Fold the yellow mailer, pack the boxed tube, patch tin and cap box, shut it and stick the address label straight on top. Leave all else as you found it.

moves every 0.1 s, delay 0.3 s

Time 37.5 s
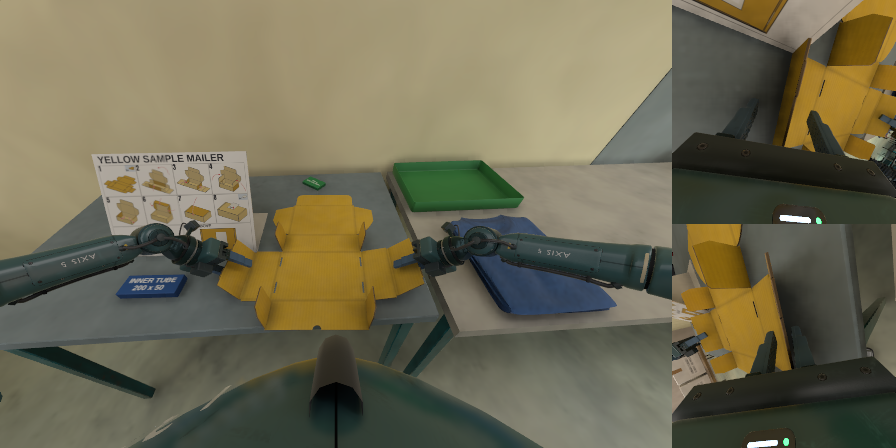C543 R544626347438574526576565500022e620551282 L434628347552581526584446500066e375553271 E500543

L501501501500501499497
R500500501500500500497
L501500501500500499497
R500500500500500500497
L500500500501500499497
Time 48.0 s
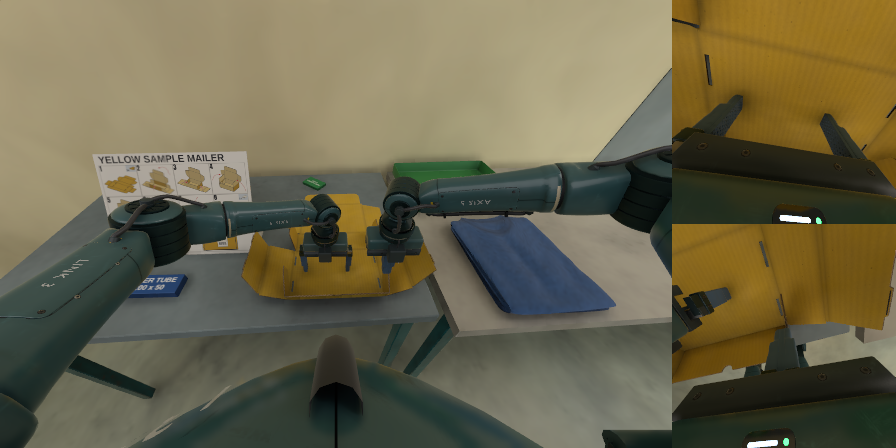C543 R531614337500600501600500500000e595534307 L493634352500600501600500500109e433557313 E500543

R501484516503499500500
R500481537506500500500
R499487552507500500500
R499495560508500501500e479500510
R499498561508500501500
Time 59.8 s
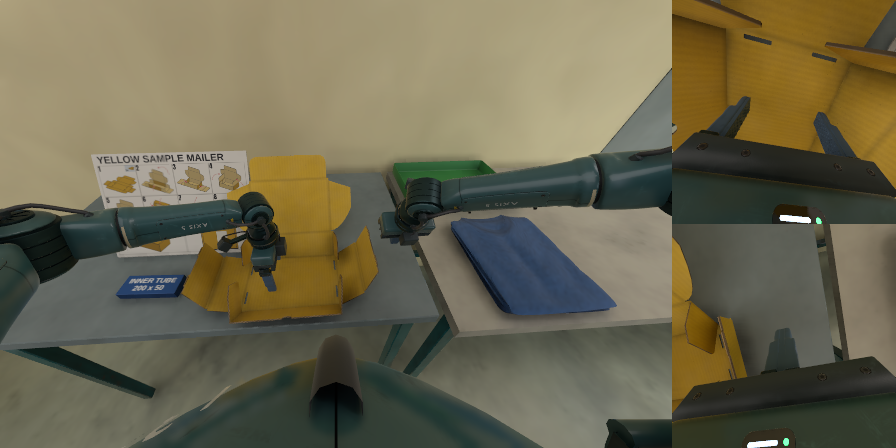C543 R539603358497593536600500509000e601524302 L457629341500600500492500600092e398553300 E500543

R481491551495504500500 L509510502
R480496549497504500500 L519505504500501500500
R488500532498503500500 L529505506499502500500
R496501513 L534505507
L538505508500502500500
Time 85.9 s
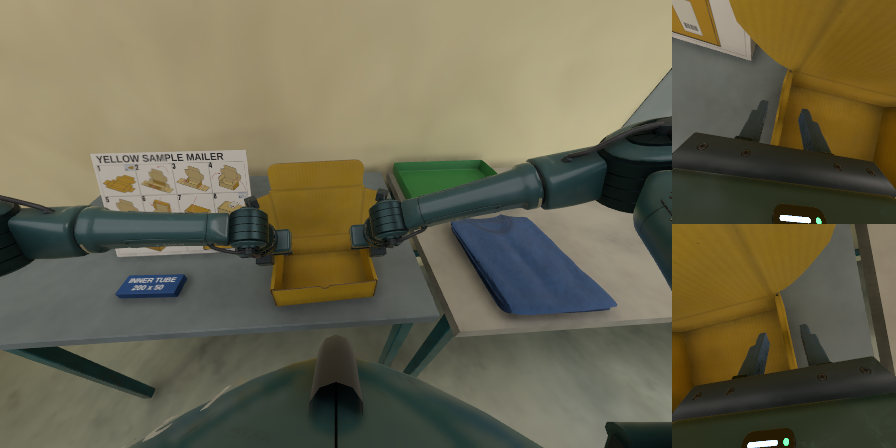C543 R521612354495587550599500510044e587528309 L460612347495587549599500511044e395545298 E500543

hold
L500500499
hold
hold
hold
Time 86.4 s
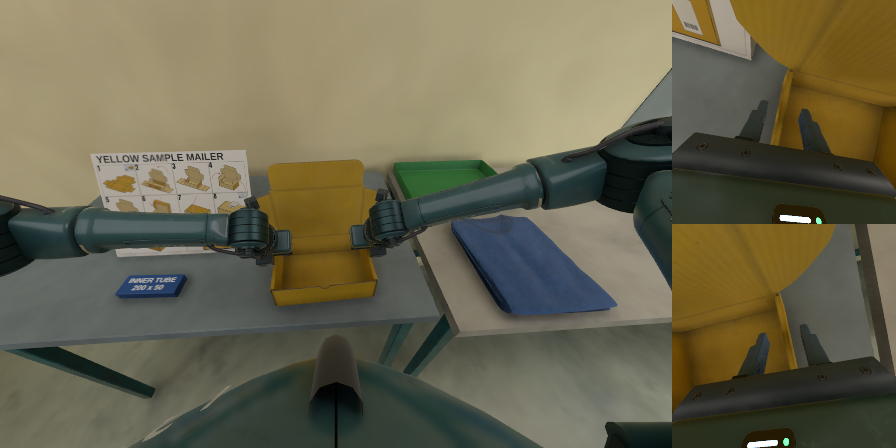C543 R521612354495586550599500510044e587528310 L460612347495587549599500511044e395545298 E500543

L490498497497489494500
L479495494493478488503
L464491491491473486500
L453489489491474487508
L446489488492476489500
L444491488492477490508e470489460
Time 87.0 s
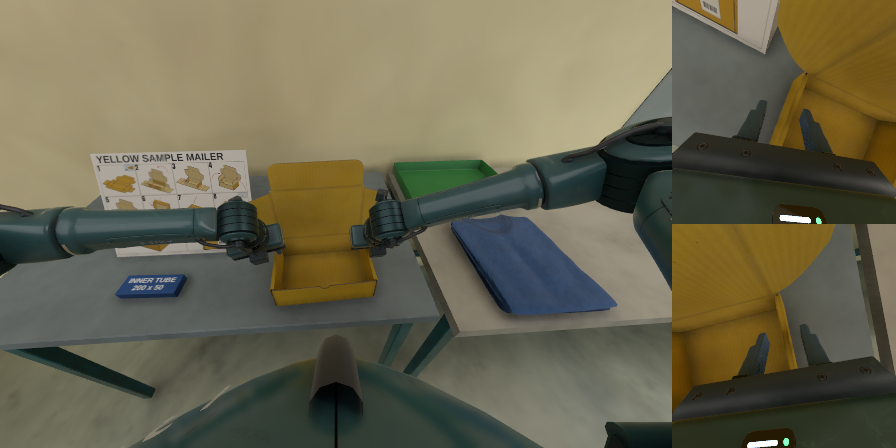C543 R521612354495587550599500510044e587528310 L455610345495590543595491531047e391545295 E500543

L443493489493479492500
L443495490493479493508
L442497491493479494500
L442499492493479495509
L442502493492479495500
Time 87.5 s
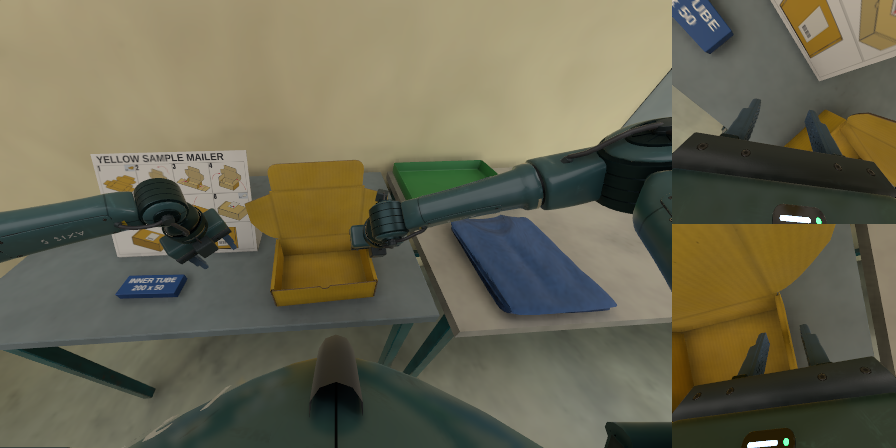C543 R521612354495587550599500510044e587528310 L426605339497596528571482568067e375541276 E500543

L443505494492478495510
L443508496492476496500
L446513496491474496500
L454520497490472497500
L464523499491474498500
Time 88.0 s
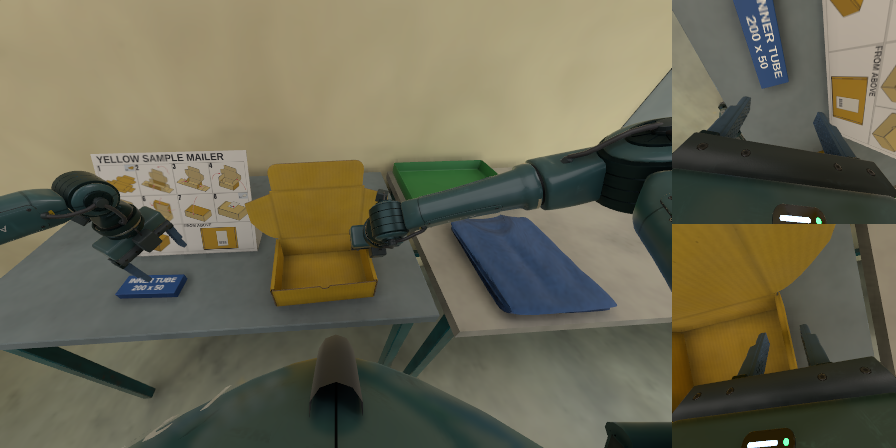C543 R521612354495586550599500510044e587528310 L393606336499599512532489594090e369540260 E500543

L479516500494484500500
hold
hold
hold
hold
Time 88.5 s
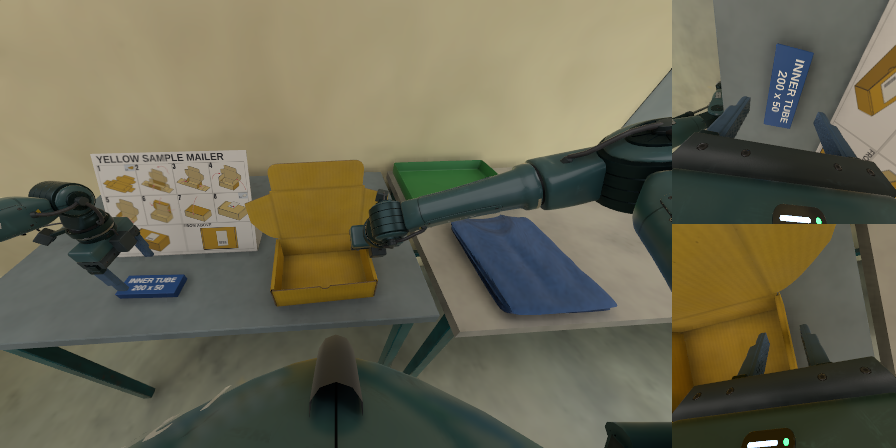C543 R521612354495587550599500510044e587528309 L377614335500600499498501600090e370542263 E500543

hold
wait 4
L501518501500499500500e502502505
L502534501e503504508
Re499497500 L501537500500499500500
L500527501
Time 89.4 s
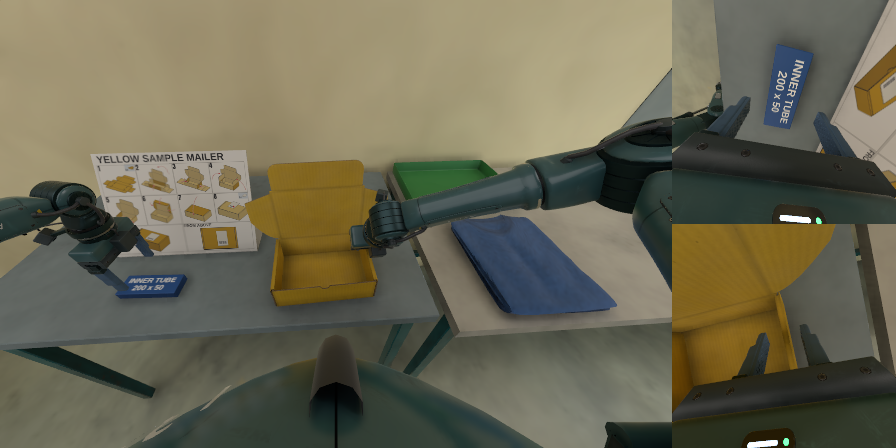C543 R521612354495587550599500510044e587528310 L377615335500600500498500600090e370542263 E500543

L500522500
L501521500
L500514500
hold
R500500500
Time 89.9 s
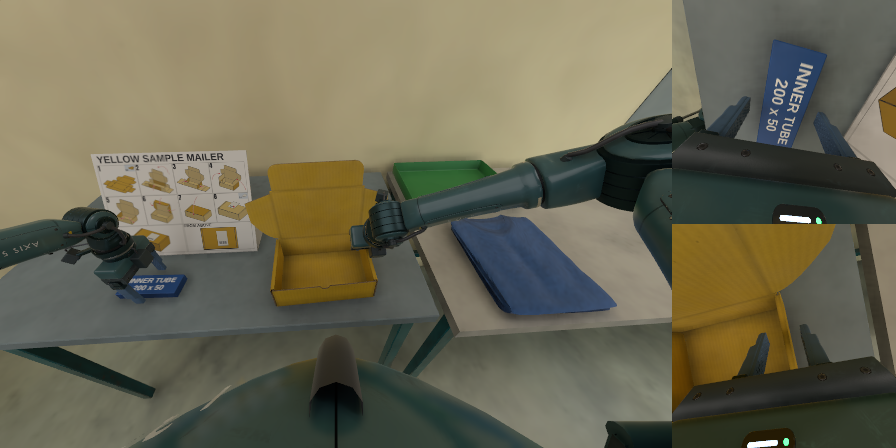C543 R521612354495587550599500510044e587528310 L377632335500600500497500600090e372546268 E500543

L500500500500500500492
L500500500
L500500500500500500492
L500500500500500500492
hold
L500500500500500500492
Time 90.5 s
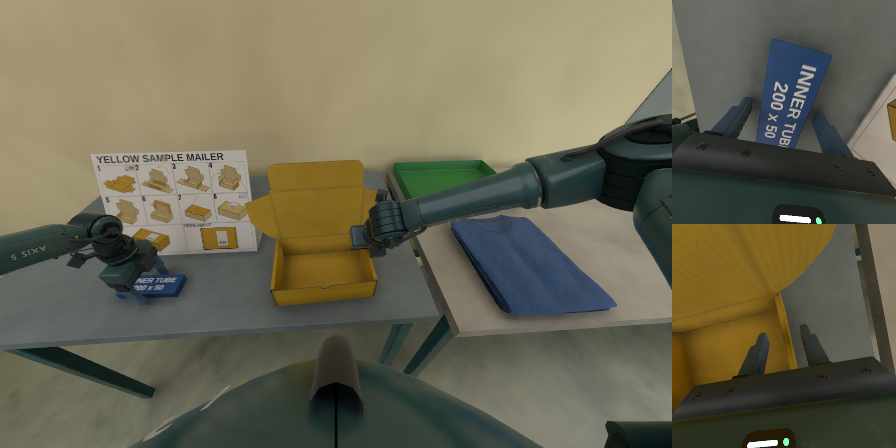C543 R521612354495587550599500510044e587528310 L377633335500600500497500600082e372546268 E500543

hold
L500500500500500500492
hold
L500500500500500500492
hold
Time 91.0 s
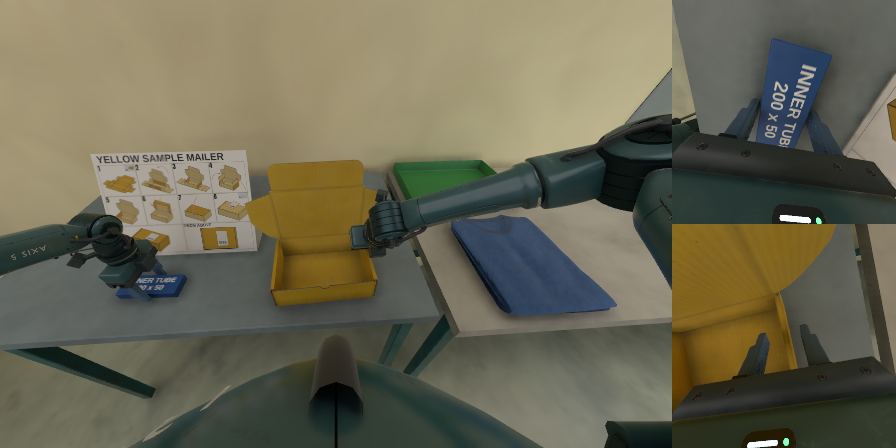C543 R521612354495587550599500510044e587528310 L377633335500600500497500600066e372546268 E500543

L500500500500500500492
hold
hold
R510480496502501500500 L503476500500499500500
R520460491505502500500 L509453499
R526450488505503500500 L527451497
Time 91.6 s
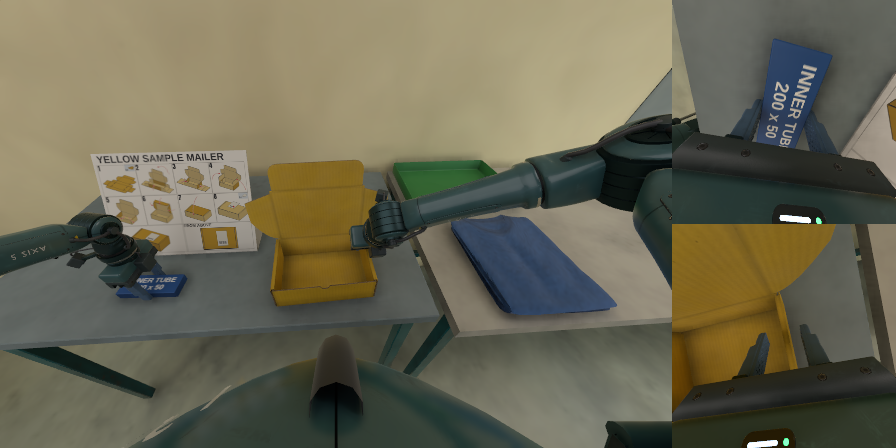C543 R521612354495587550599500510044e587528310 L377633335500600500497500600057e372546268 E500543

R528454488504503500500 L545466494500499500500
R529455490503502500500 L556478496500498500500
R531456489502501500500 L559483496
R533456489502501500500e532481464 L560486497
R535458489503502500500 L560489498499499500500
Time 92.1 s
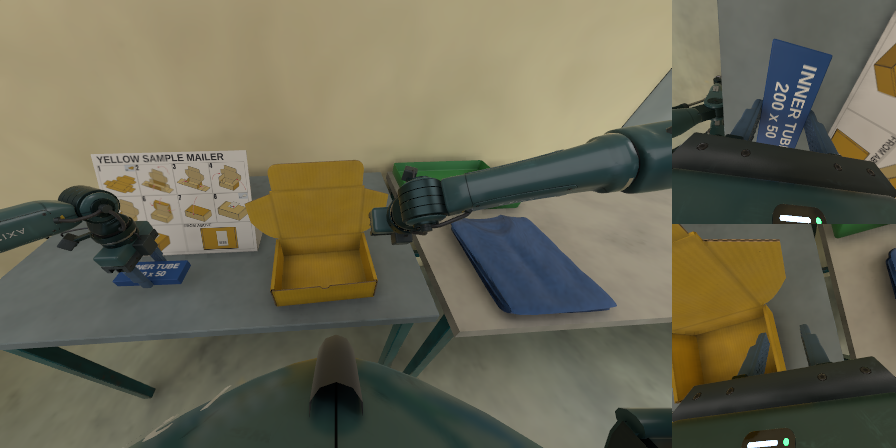C543 R532592349497583556600500507044e598518301 L391615333500600500495500600057e370542264 E500543

R536460489503502500500 L560490500
R538462489502502500500 L561491501500499500500
R541464489503502500500 L561492501
R543467489503502500500 L561493502500499499500e526499537
R545471489504502500500e526521454 L561494503
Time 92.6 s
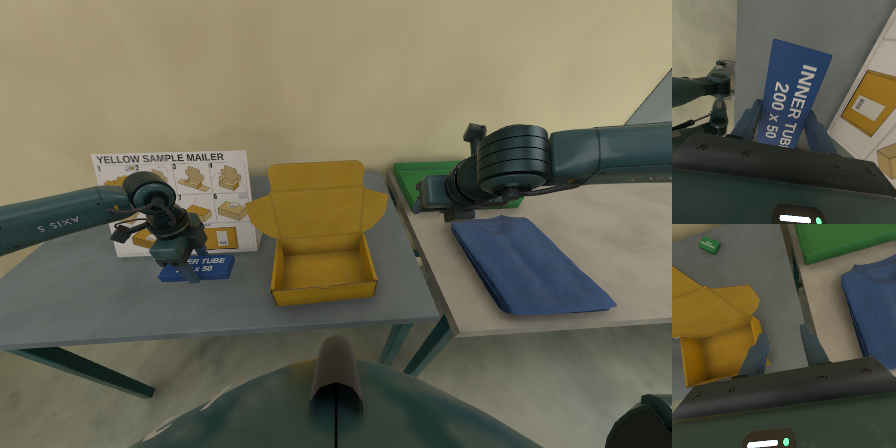C543 R549570343497580561600500504044e616511282 L422609333499600500493500600057e375542275 E500543

R544476491505503500500e521523458 L561494504500499500500
R529486494 L561495505
R511496498 L561497506500499500500
L560498508500499499500
L560498509
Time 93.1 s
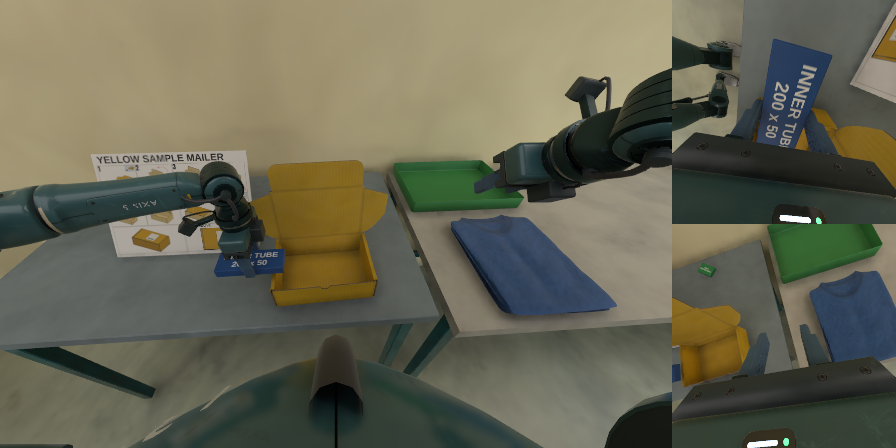C543 R571554338500575567600500500044e630519258 L454605334500600500491500600057e389541294 E500543

L560499509501499499500
L556501509500498500500
L536501506
hold
L500499501501500499500
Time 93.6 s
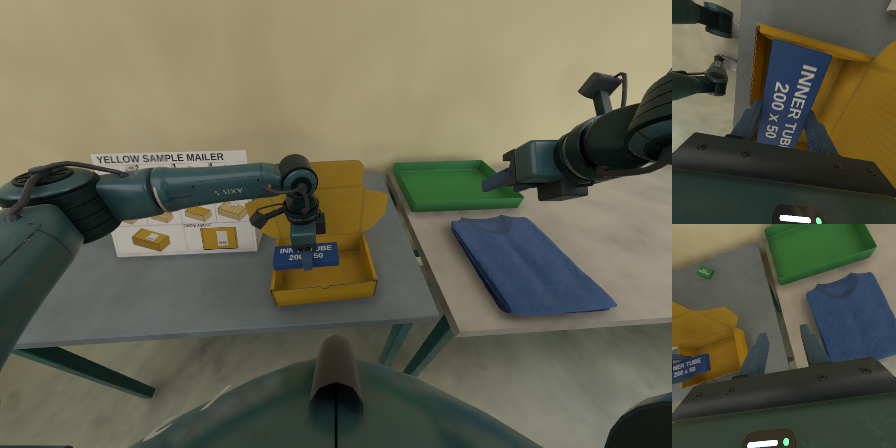C543 R572554338500575567600500500044e631521256 L488605339500600500488500599057e420543312 E500543

hold
L500500500
hold
hold
hold
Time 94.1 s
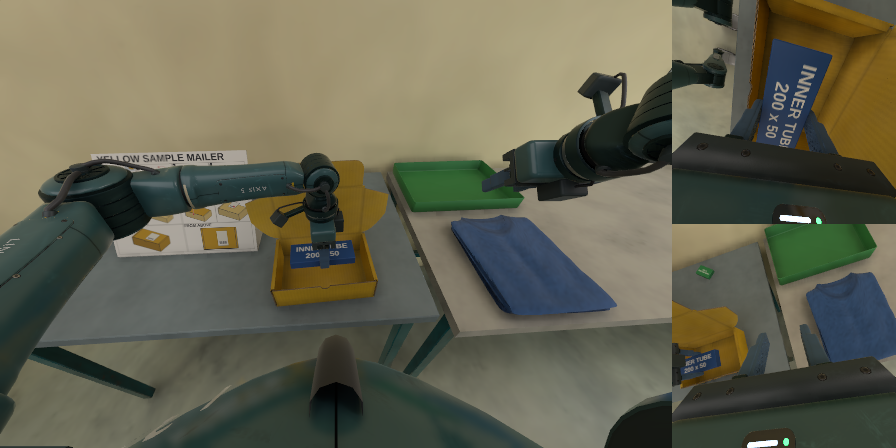C543 R572554338500575567600500500044e631521256 L492605340500600500488500599057e423543313 E500543

hold
R501500500
R501499500
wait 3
L500519500
L500538500
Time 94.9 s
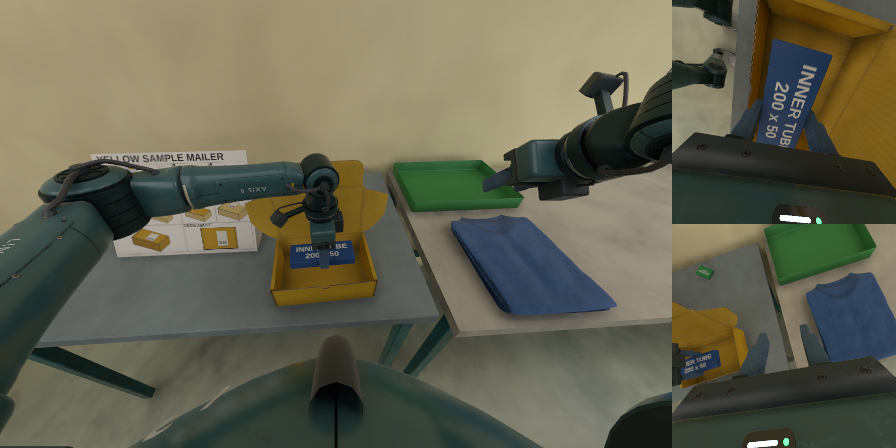C543 R573554338500575567600500500044e631521256 L492605340500600500488500599057e423543313 E500543

L500548500
L501545500
L500536499
L500525500
L500519500
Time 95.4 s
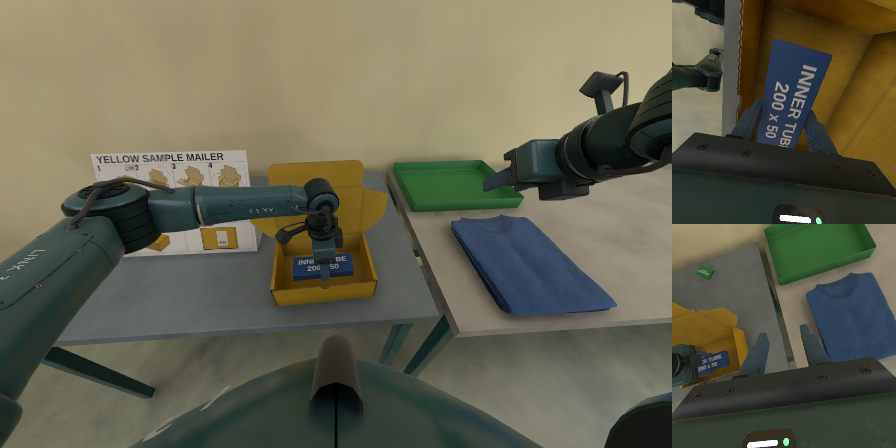C543 R573554338500575567600500500044e632521256 L492620340500600500488500599057e424550312 E500543

L500517500500500500513
L500510500
hold
L500500500
hold
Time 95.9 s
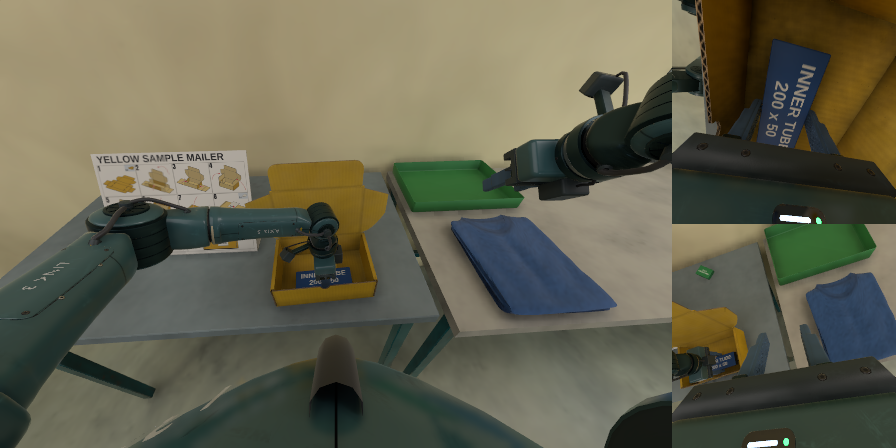C543 R573554338500575567600500500044e631521256 L492632340500600500488500599064e426557311 E500543

L500500500
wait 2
L500476500
L500451500
L499438501501502500500
L497443499502506501500
L491457500506515501500
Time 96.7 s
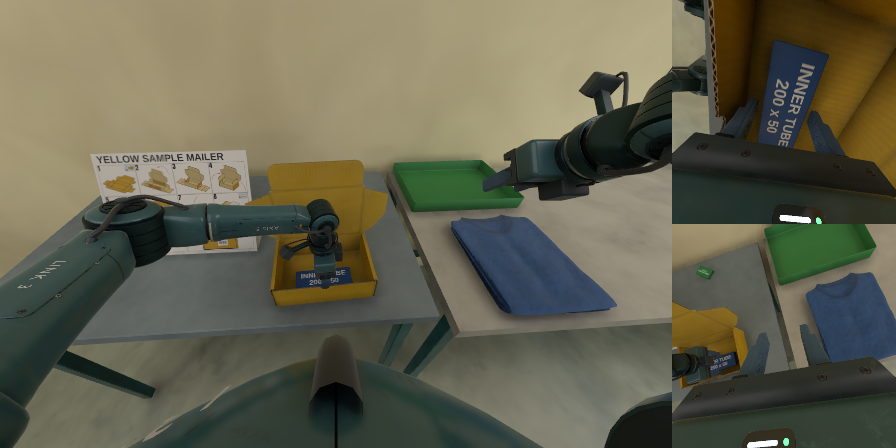C543 R573554338500575567600500500044e631521256 L492623340500600500488500599070e425553312 E500543

L484470500511525502500
L472473500513530503500
L463469500513530504500
L457465500512528506500
L455463499511526507500
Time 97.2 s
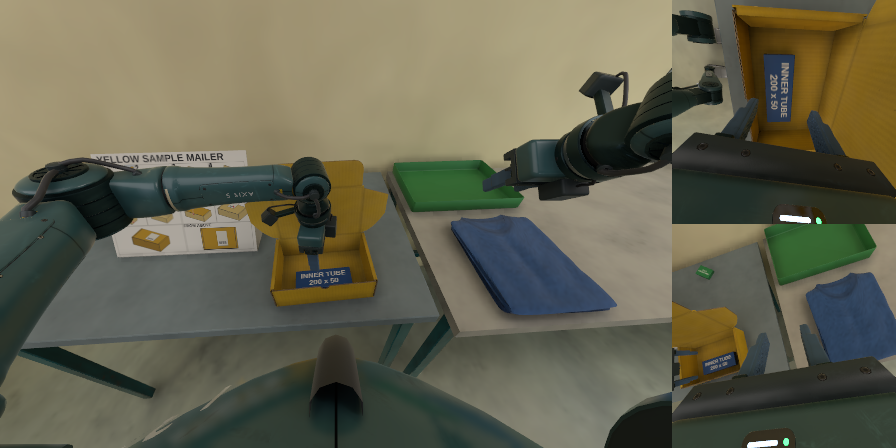C543 R573554338500575567600500500044e631521256 L485601340500599514520486597070e414540310 E500543

L454462499511525507500
L453462499510524508500
L453462499510523509500e462482462
L453462499511523510500
L454463499511523512500
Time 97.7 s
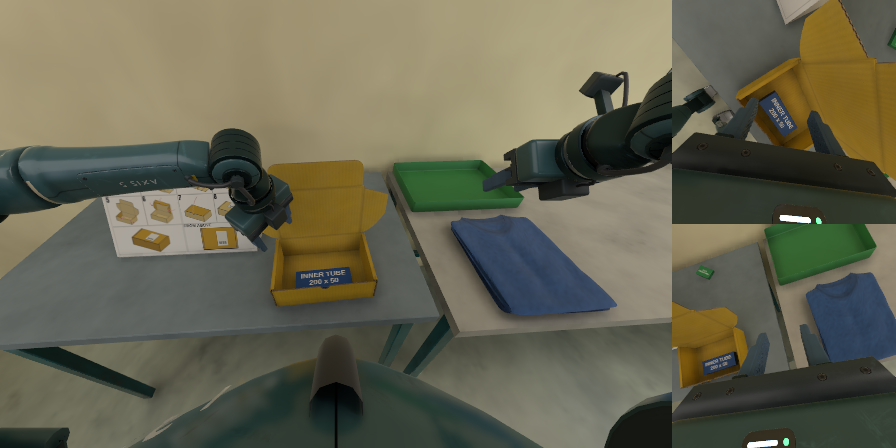C543 R573554338500575567600500500044e631521256 L465584339501594533561473575070e396531299 E500543

L454463499511524514500
L457465499512525515500
L461469499513525516500
L467474499513525518500
L474479499512522519500
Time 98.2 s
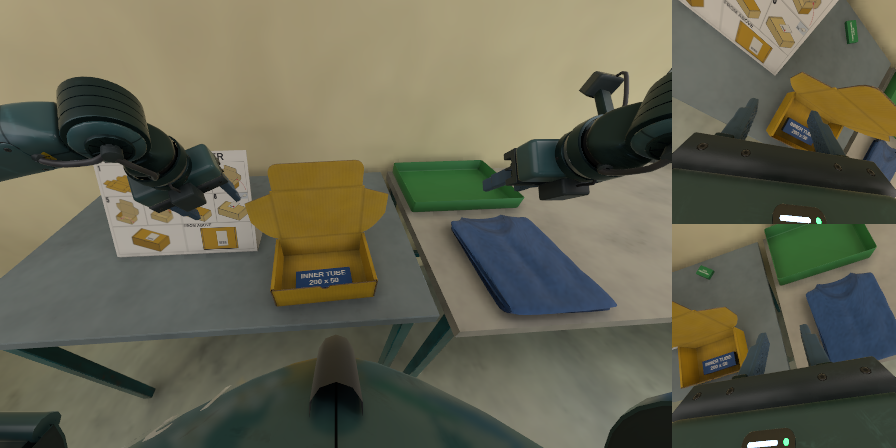C543 R573554338500575567600500500044e632521256 L441564338500586552590478537070e377526277 E500543

L486488500507514512500
L496496500502505505500
hold
hold
hold
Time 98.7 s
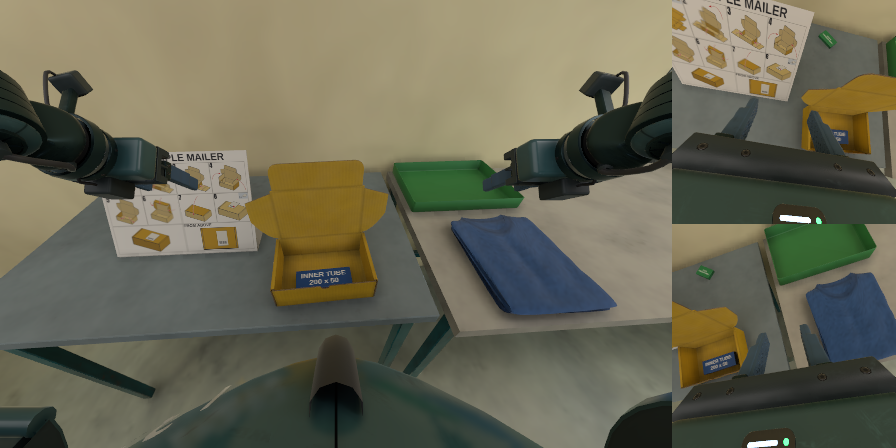C543 R573554338500575567600500500044e632521256 L428553338500575567600500500070e369530259 E500543

R500495500e500495500 L499495500e500494498
R500487500e500488500 L500488500e500486498
R500482500e500483500 L500482500e500482499
R500483500e500483500 L500483500e500483500
R500489500e501487500 L500489500e499488499
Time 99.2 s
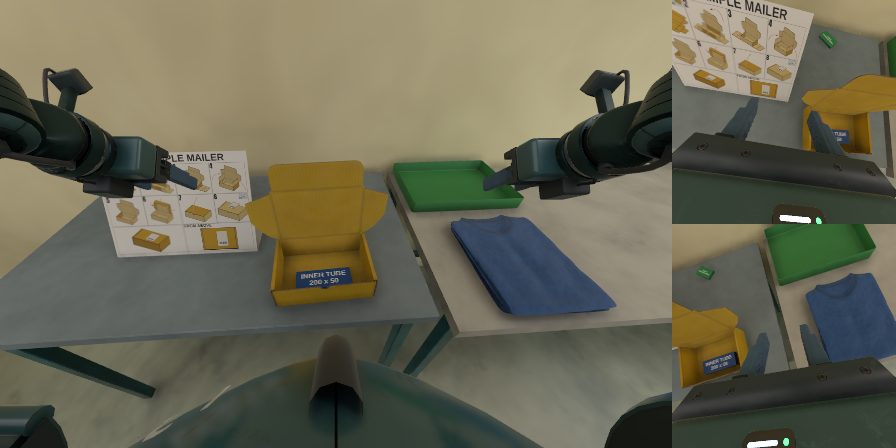C543 R573553338500575567600500500044e631521256 L428553338500575567600500500070e369530259 E500543

hold
L500500500
hold
hold
hold
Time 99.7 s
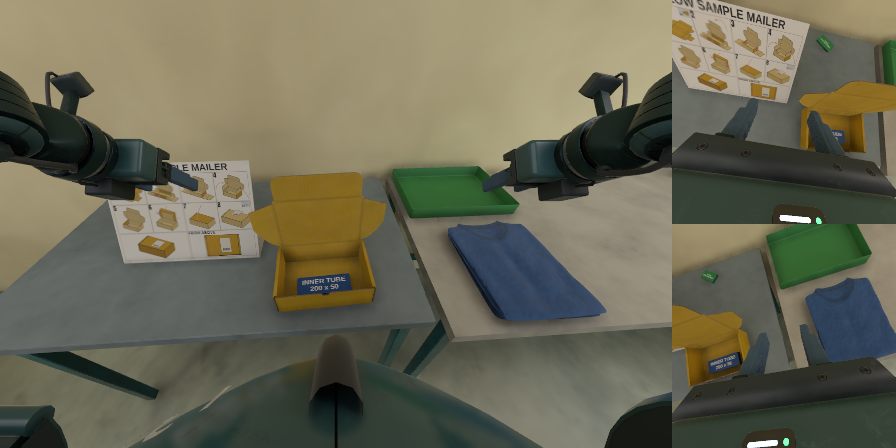C543 R573554338500575567600500500044e632521256 L428554338500575566600500500070e369529259 E500543

B500500502
B502501508
B504502517
B507502527
B509503536
B511503544
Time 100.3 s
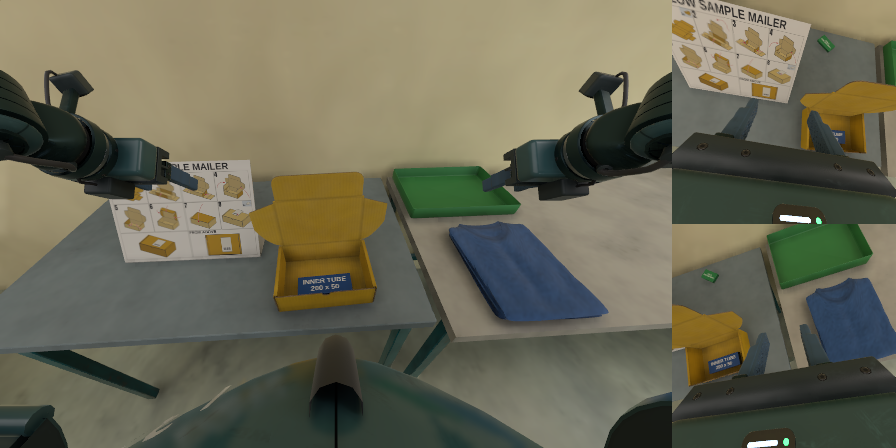C543 R573554338500575567600500500044e631521256 L428553338500575567600500500070e369529259 E500543

B513504551
B515505559
B517506566
B518506571
B519507575
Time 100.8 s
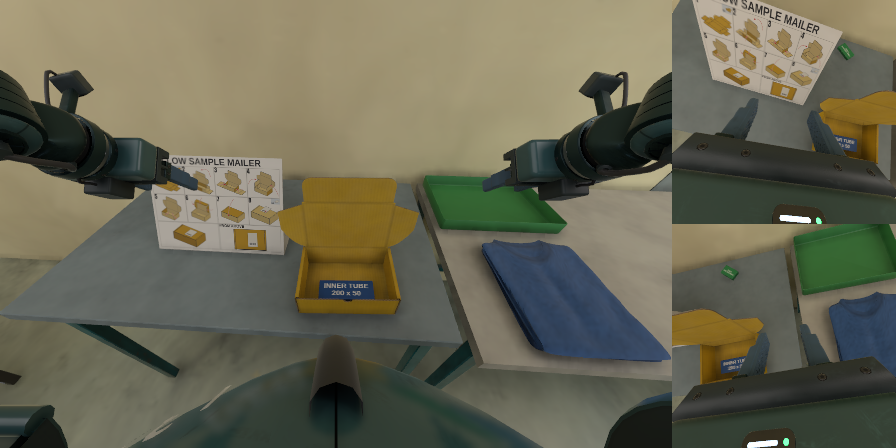C543 R573554338500575567600500500044e631521256 L428553338500575567600500500070e369529259 E500543

B520507579
B521507582
B521508585
B521508585
B521508585
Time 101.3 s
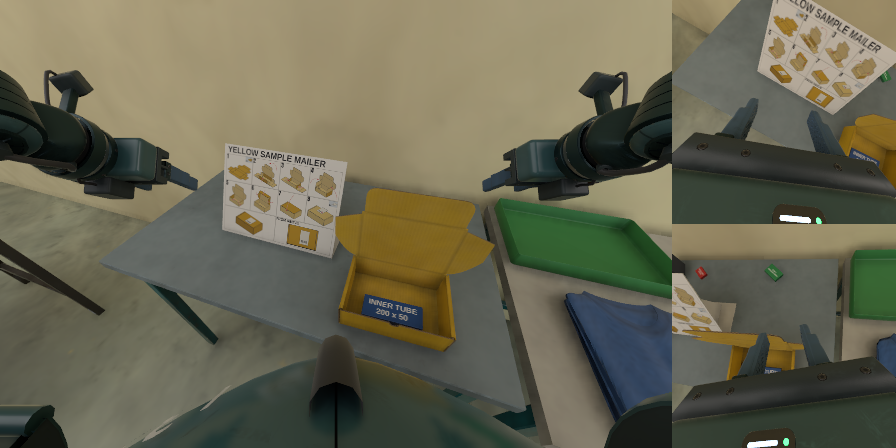C543 R573554338500575567600500500044e631521256 L428553338500575567600500500070e369529259 E500543

B521507584
B521507581
B520507577
B519507573
B517506568
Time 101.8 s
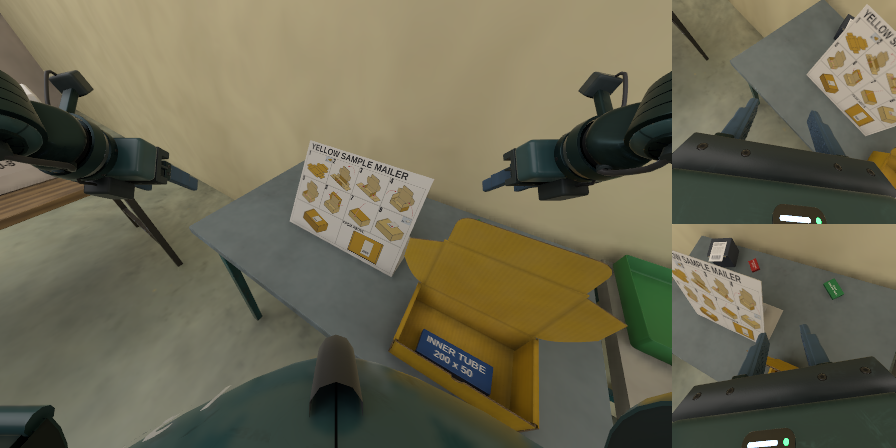C543 R573554338500575566600500500044e631521256 L428554338500575567600500500070e369529259 E500543

B515505562
B514505555
B512504548
B510503540
B508502531
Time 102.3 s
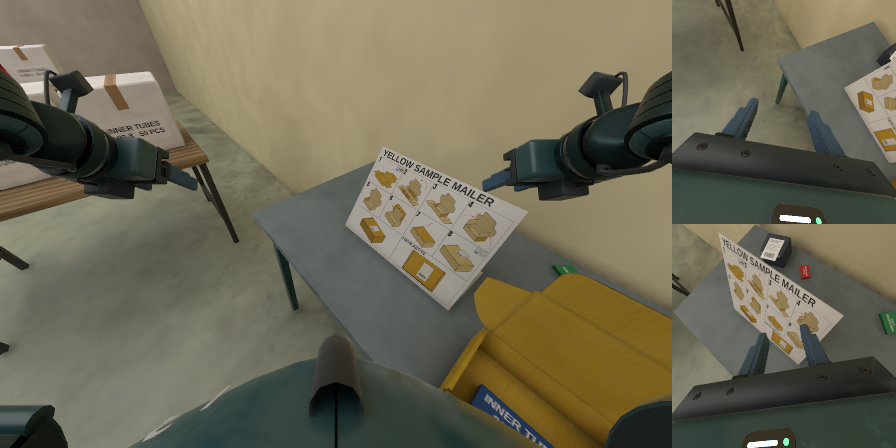C543 R573554338500575566600500500044e632521256 L428554338500575567600500500070e369529259 E500543

B506502522
B503501512
hold
hold
hold
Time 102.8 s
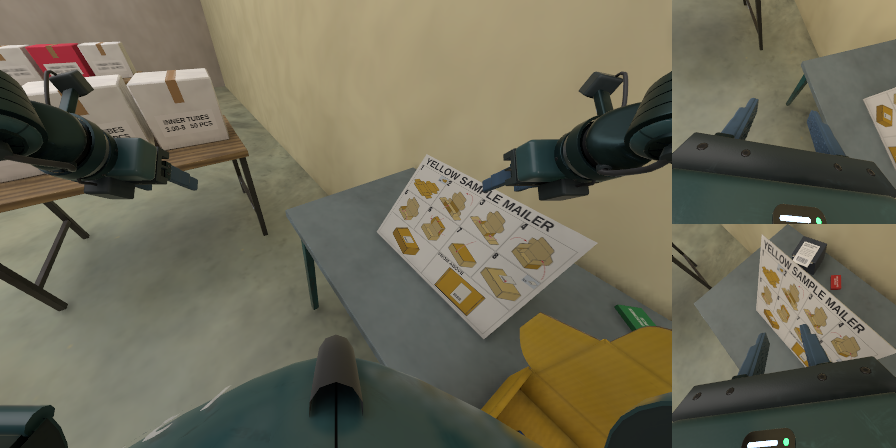C543 R573554338500575567600500500044e631521256 L428554338500575567600500500070e369529259 E500543

hold
hold
hold
R513504508495512505500
R526508517490524511500
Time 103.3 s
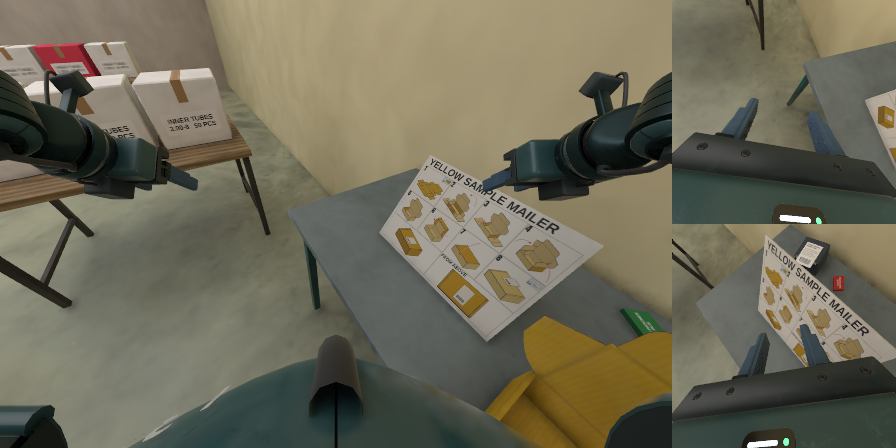C543 R573554338500575567600500500044e631521256 L428554338500575567600500500070e369529259 E500543

R539513524488527512500
R548517525490525510507
R554519522492522507500
R556520518493521506511e500502502
R557521514494520505500
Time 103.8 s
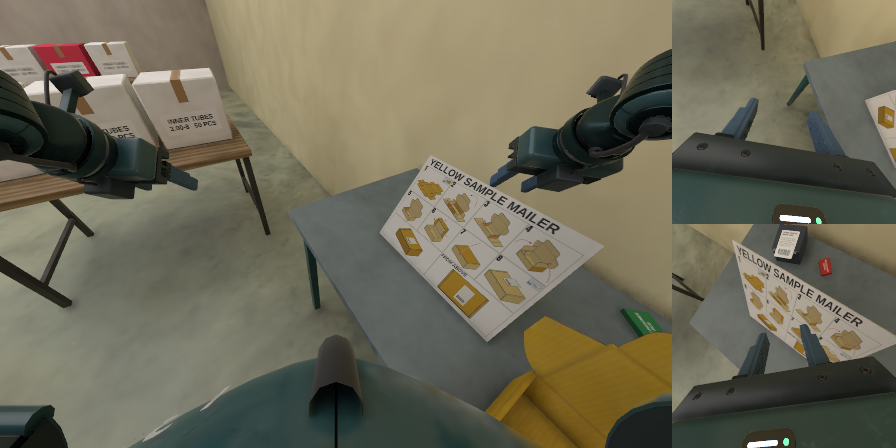C543 R582557344507582557596510474044e630519260 L428554338500575567600500500070e369529259 E500543

R557521510495519504509
R557524503495518503500
R557524499495518503508
R557525494496518502500
R556525490496517501508
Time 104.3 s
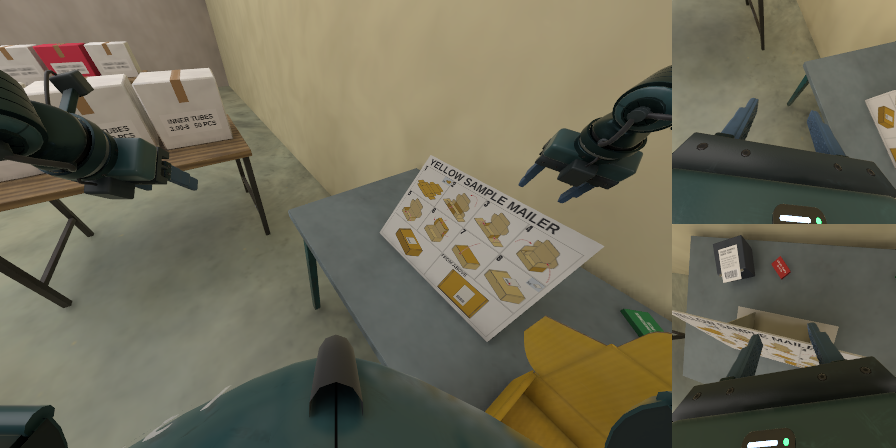C543 R612568353516590541578514438068e630522261 L428554338500575567600500500070e369529259 E500543

R555526485496517501500
R553526481497517501507
R551527477497518500500
R549527474497518500508
R547528470497518499500
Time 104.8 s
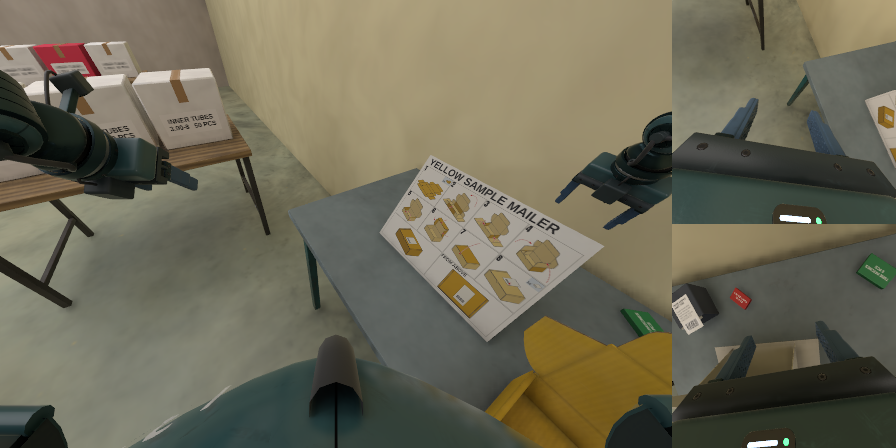C543 R641581350523594526554511416085e631527260 L428554338500575567600500500070e369529259 E500543

R545529467497517499508
R543530466497518499500
R540530464497519498500
R537532463497520497500
R534535462498520496500e501513497 Le500500501
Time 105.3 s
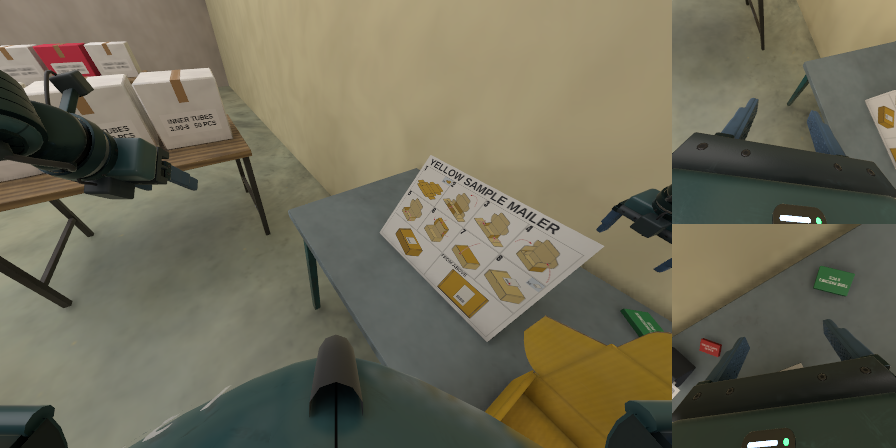C543 R670597333530595511521505402108e633533256 L428554338500575567600500500070e369529259 E500543

R530540465498519496500
R525542470498517496500
R514528484499510498500
R505510494
hold
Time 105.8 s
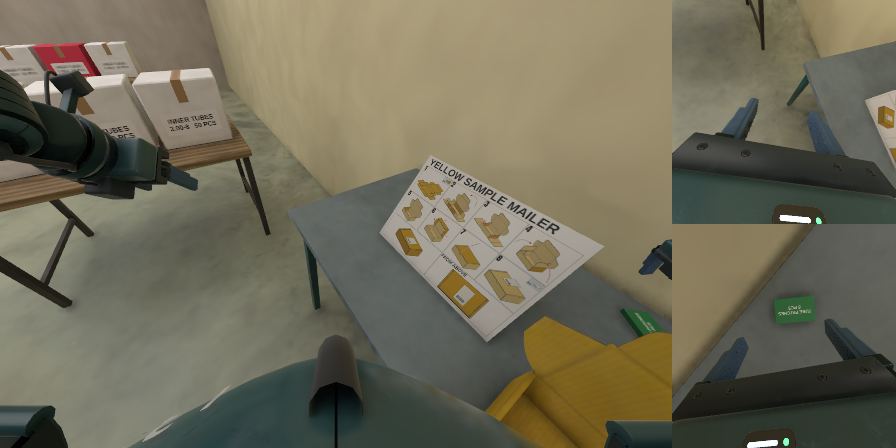C543 R686614316535593496489500401108e633538256 L428554338500575567600500500070e369529259 E500543

hold
hold
hold
R504518501
R508535501
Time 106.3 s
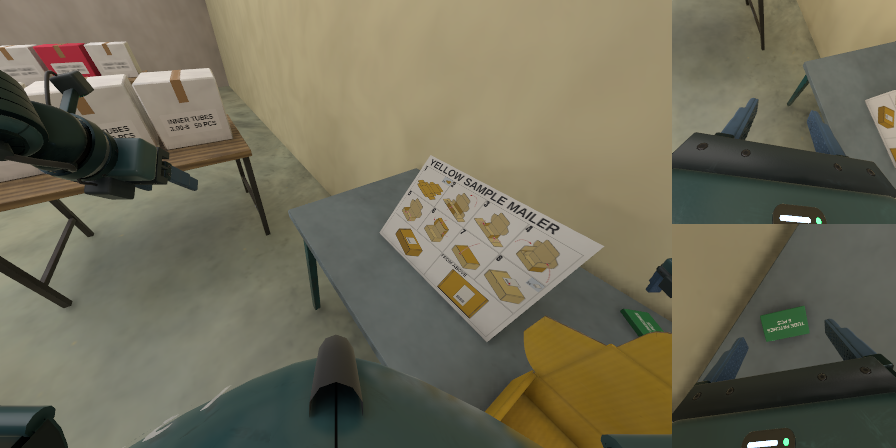C543 R690621311536593492480500402108e633539258 L428554338500575567600500500070e369529259 E500543

R508537501
R506528500
R504522500
R502520500
R501514500
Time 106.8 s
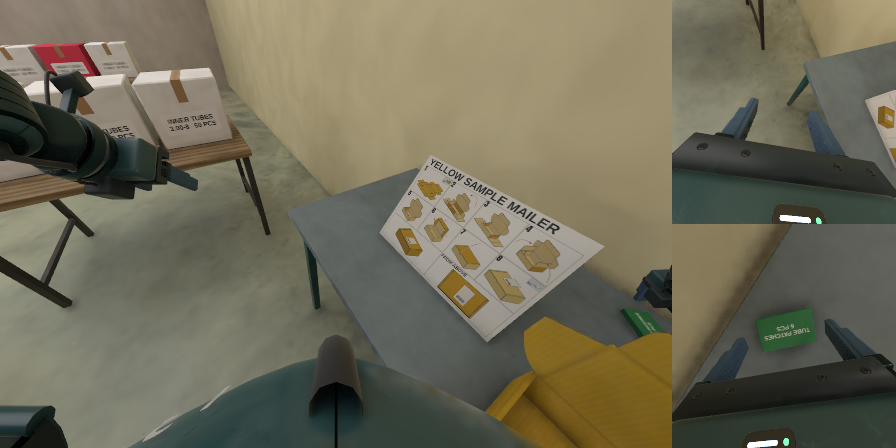C543 R693633311537593492480500402108e630545265 L428554338500575567600500500070e369529259 E500543

hold
hold
R500499500500500500492
R500500500
R500500500500500500492
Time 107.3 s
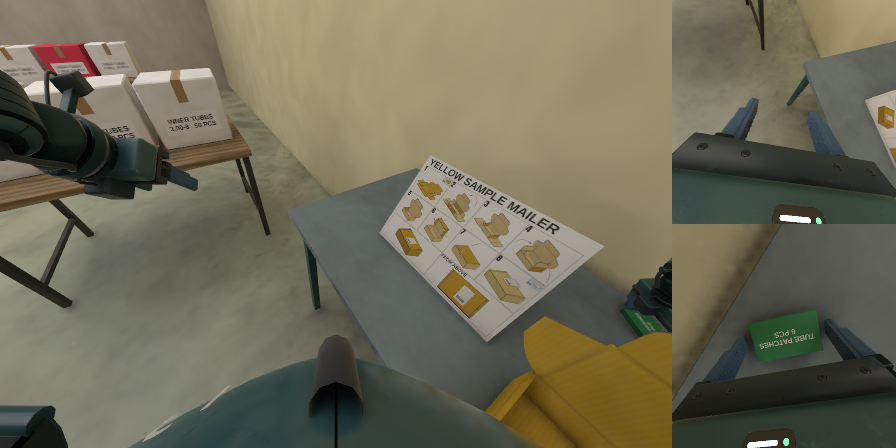C543 R694640311537593492480500402108e627551270 L428554338500575567600500500070e369529259 E500543

R500500500500500500492
R500500500500500500492
R500500500500500500492
hold
hold
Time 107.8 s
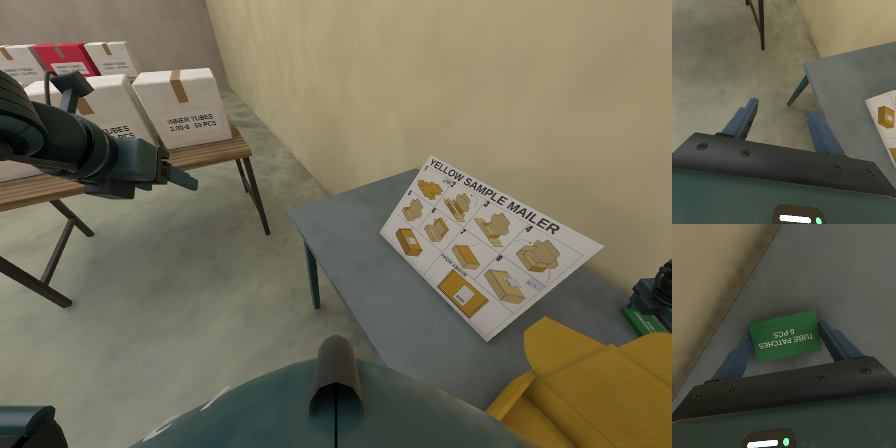C543 R694640311537593492480500402090e627551270 L428554338500575567600500500070e369529259 E500543

R500500500500500500492
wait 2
R499477501501496501500
R496455502501490502500
R486447505502482503500
R475452511503475504500
R469453515503475504500
